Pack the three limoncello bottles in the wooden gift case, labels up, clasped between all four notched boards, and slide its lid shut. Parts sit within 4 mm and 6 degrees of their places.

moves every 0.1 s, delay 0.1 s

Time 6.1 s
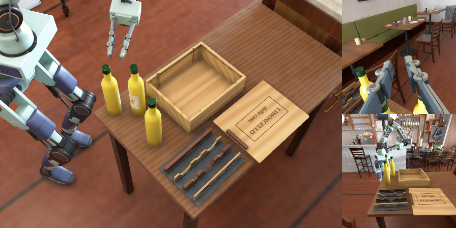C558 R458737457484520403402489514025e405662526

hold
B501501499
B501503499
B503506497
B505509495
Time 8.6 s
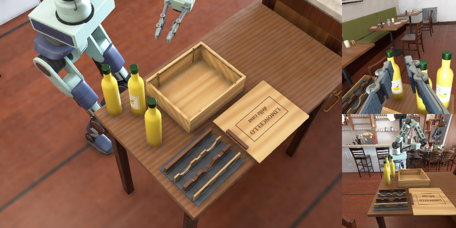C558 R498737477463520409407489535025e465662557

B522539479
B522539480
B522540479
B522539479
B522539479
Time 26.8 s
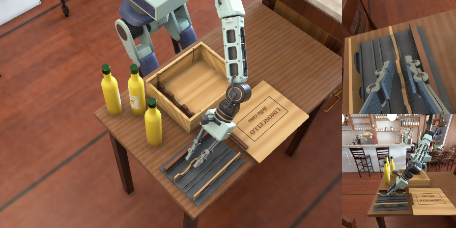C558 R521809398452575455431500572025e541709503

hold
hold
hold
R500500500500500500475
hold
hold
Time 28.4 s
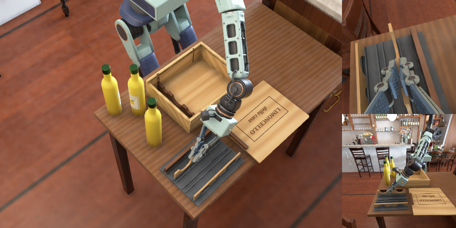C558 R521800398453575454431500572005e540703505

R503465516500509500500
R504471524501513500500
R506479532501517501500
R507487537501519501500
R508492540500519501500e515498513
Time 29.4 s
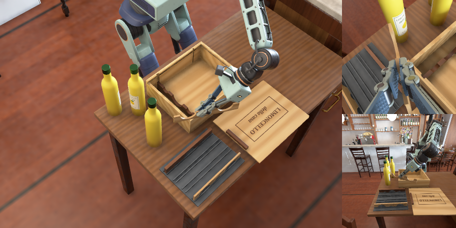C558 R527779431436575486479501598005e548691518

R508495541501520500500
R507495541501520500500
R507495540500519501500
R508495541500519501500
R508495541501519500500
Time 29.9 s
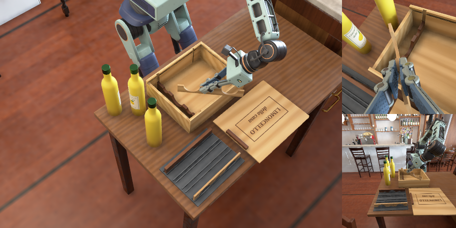C558 R531776456435575511518501598005e550687524

R508495541501520500500
R507495541501520500500
R508495541501519500500
R509496541501519500500e500490512
R508498539501519500500
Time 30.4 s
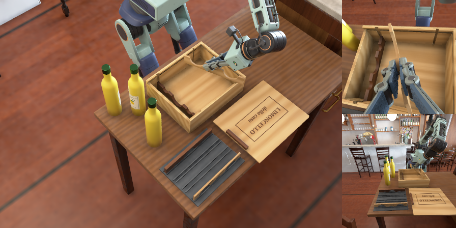C558 R535773476442575531548500588005e549682528

R507505536501518500500
R506513531500515500500
R505521523500511500500
R503526515500507500500
R501524507501504500500
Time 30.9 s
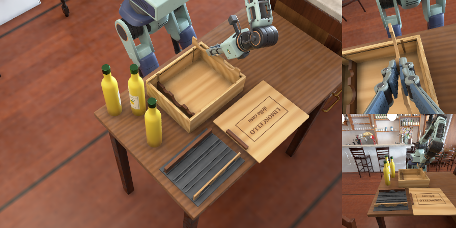C558 R539778494454575547571500570005e550679533

R501516502500502500500
R500508500
hold
hold
R500500500
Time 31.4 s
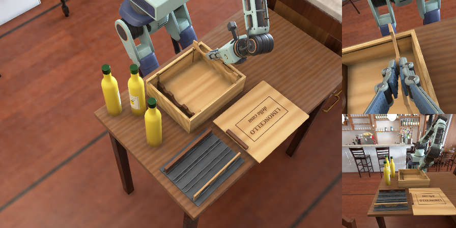C558 R539786496456575549574500567005e551682531

R500501500
R500503499499500498500
R500505499497500497500
R499505499
R500504500
R501503500
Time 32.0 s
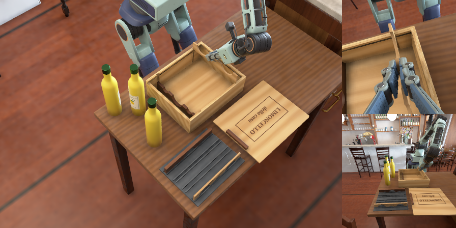C558 R539787496458578547574500567005e551681531

R501502501
R500502501
R499503501
R498503500501500501500
hold
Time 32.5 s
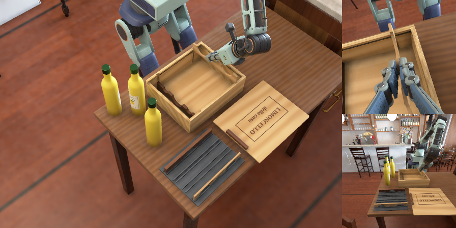C558 R539789496458577547574500567005e551682531

R501502500501500501500
hold
R501503500501500501500
R501504499
R500503499
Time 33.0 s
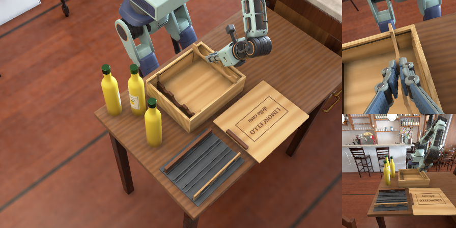C558 R539790496456576548574500567005e552684530

R500501500
hold
hold
R500508500
R500517500
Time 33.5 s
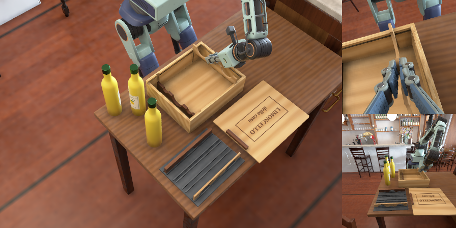C558 R539791496456576549574500567005e552684529

R500525499
R500530499e509518493
R500530500e509519494
R500526500
R500519500
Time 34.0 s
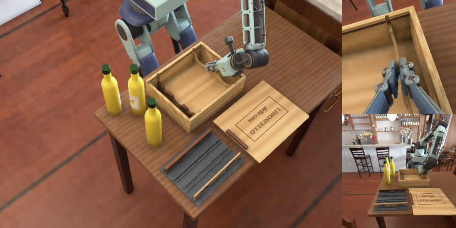C558 R539805496456575549574500567005e556693525

R500512500
hold
R500501500
hold
hold
R500501500500500500519
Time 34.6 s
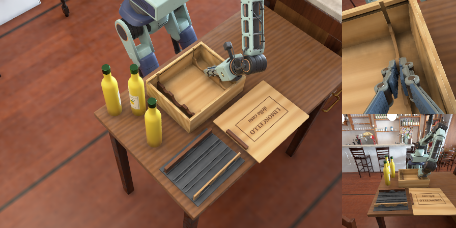C558 R539810496456575549574500567005e557697524

hold
R500500500
hold
hold
hold
R500496500
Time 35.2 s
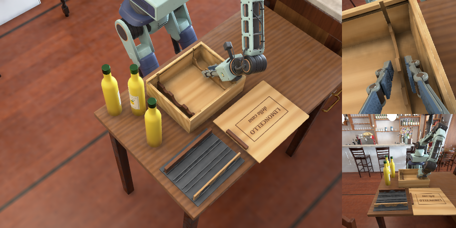C558 R539810496456575549574500567025e557697524

R500489500
R500479500
R500469500
R500462500
R500457500
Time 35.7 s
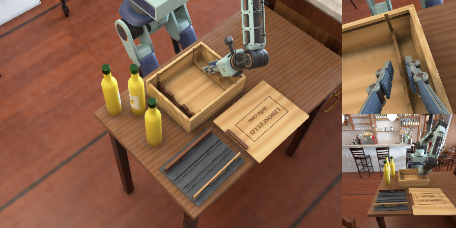C558 R539802496456576548574500567025e555691526

R499458499499501500500
R499463498496504500500e491477516
R497470496492507501500
R496475493489509501500
R494479489486510501500
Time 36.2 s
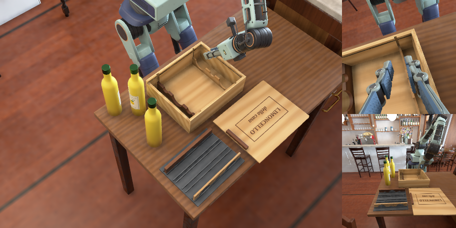C558 R539781495459579545578505563025e549677534

R493483486486511501500
R491488484486511501500
R489493482486511501500
R489495480485511501500
R488495480485511501500
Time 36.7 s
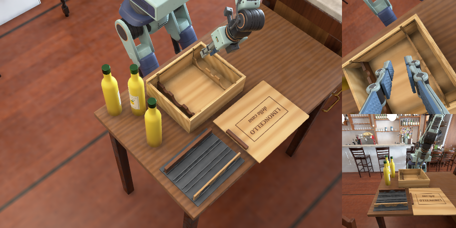C558 R534772487466589530589520542025e543668541

R488496480485511501500
R488496480485511501500
R489496480485511501500
R489496480485511501500
R488495480485510501500
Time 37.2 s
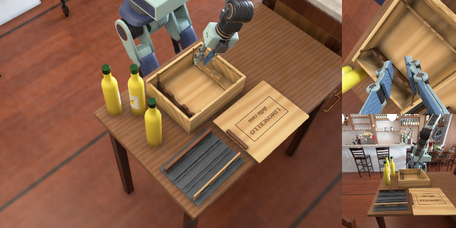C558 R528770476469594511595529515025e540664546

R488496480485510501500
R488496480485511501500e506500508
R488495480485511501500
R488495480485511501500
R487496480485511501500
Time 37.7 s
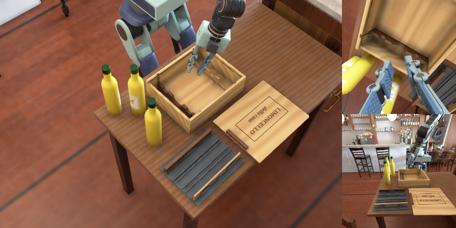C558 R521767464468594489594530483025e542663551

R488496480485511501500
R488495480485511501500
R488495480485511501500
R488496480485511502500
R488497480485511501500
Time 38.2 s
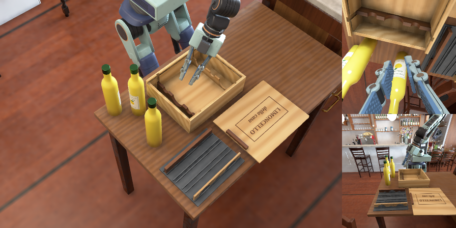C558 R514765454463589472588524458025e546665552

R487500481485511501500
R486503481485511501500
R486507482485511501500
R485511483486510501500
R484515483487509501500
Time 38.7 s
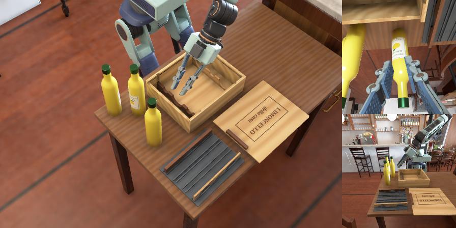C558 R506767442453577457575508434025e559678550

R485516484490507501500
R488514488
R493508494498501500500
R497503498
hold
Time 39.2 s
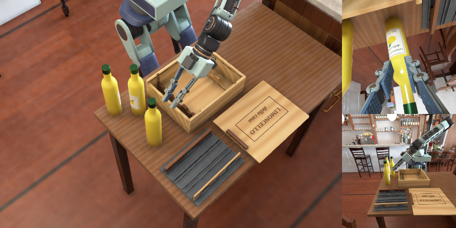C558 R500773436448571452569501427025e563686545

hold
hold
R497504497500500500540
R494508495500500500540
R492510493500500500540
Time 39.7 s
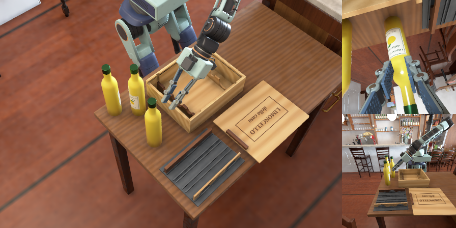C558 R499775435448571452569501427033e563687542

R492510494500500500540
R492510494500500500540
R492510493499500499531
R490514491
R487516489500499500500
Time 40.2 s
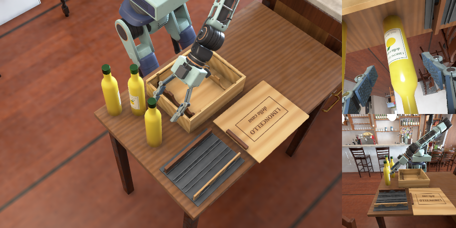C558 R495780431448571451568500427090e561689537

R486519487
R486520486
R488517489
R491512492
R495505496
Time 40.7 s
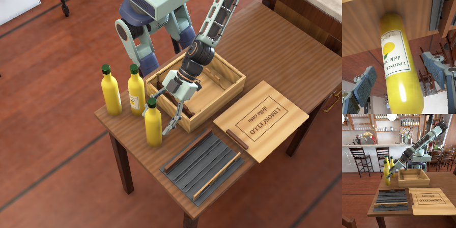C558 R488790425448571451569500427090e558694526

hold
hold
hold
R500500500500500500460
R500500500500500500460
R500500500500500500460
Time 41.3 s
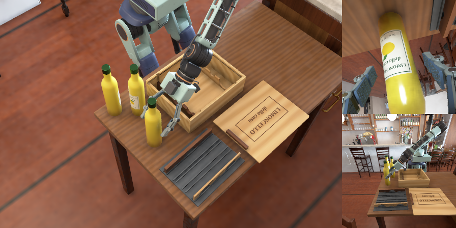C558 R487791424449571451569500428089e557694525

R500500500500500500460
R500500500500500500460
R500500500500500500460
R500500500500500500490
R500500500500500500490
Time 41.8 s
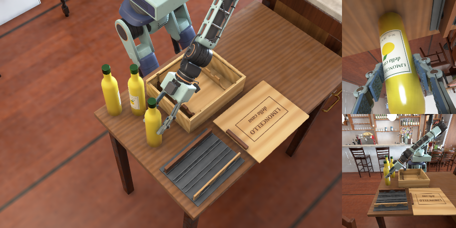C558 R487791424449571451569500428055e557694525

R500499500500500500490
R500493500
R500485500
R500473500500501499500
R502464503502501498500
R504460507506502496500
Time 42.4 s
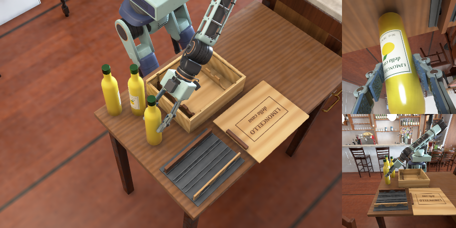C558 R487786424449572452569500427055e555691526

R506461511509503493500
R507466515512503492500
R508471520513503491500
R511475524514504490500
R513479528514504490500
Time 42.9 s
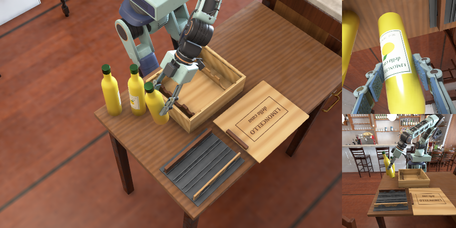C558 R490767431458586471565506424055e544675530

R514484529514504490500
R515487531514504490500
R515489532515504490500
R516492533515504490500
R515495533515504490500e492499496
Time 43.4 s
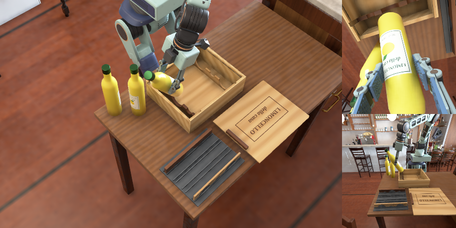C558 R498760447475597499561515422055e534668531

R515497533515504490500
R515499533515504490500
R515501533515504490500
R515503533515504490500
R515506533516505489500
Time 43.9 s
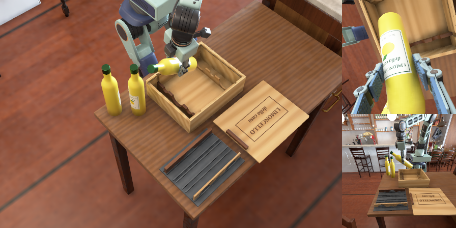C558 R506760467496595530559527424055e529667527

R514509531515505489500
R514511530515504490500
R514515529516504490500
R512518526515504490500
R509523522515504489500
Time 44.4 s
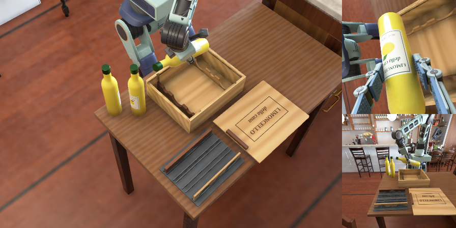C558 R513766482515583553559535427055e526671521

R508526518514504490500
R506529512512503492500
R503528508508502495500e501527478
R501522504504501497500e502520486
R500515502
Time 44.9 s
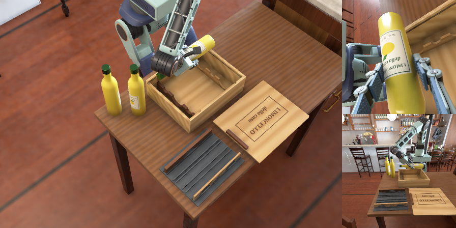C558 R517781490531565569561542433055e525685507

R500506500
hold
hold
hold
hold
R499505502501500499500
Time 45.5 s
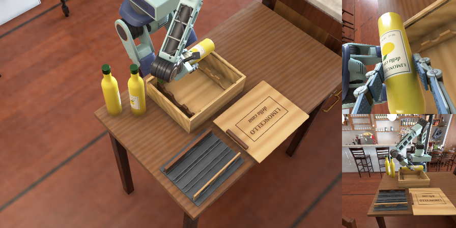C558 R517786491532565569561542433055e525687506

R498513503
R499522502501501499500
R500528500501501499500
R499530500
R499528500
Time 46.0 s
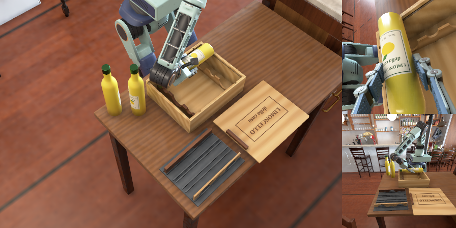C558 R517795492533564570561542433055e525694502

R500521500
R500515500
R500510500
R499507500
hold
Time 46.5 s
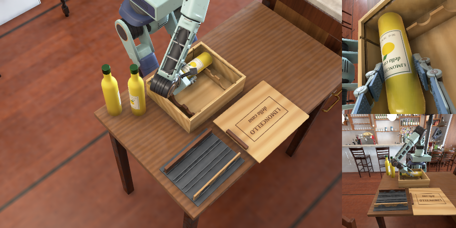C558 R517807492533564570561542433055e524701498

hold
R499498500
R499497500500500499500
hold
R499498499499501498500
R500499499
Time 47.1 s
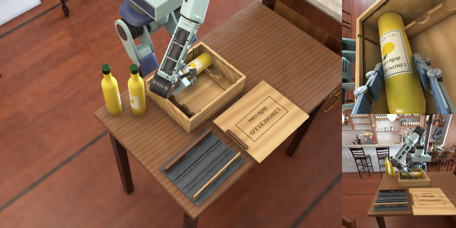C558 R517808492533564569561541433055e524702497

R500500500
hold
hold
R500501500500500500510
R500501500500500500508
